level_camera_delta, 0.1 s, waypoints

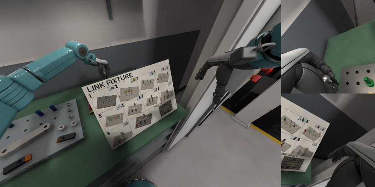R 217 198 237, 0 100 0, 3 0 100, 96, tips 15 -12 123, 21 106 124, 4 106 125. L -232 346 533, 1 100 0, -35 0 -94, 10, tips 15 -33 124, 22 -59 125, 4 -57 125. Base. Camera 476, 0 69 72, 100 0 0

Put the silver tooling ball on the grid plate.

R500500500500500500500 L537540540500485500490t501491497i499507498m500503499 B500500500
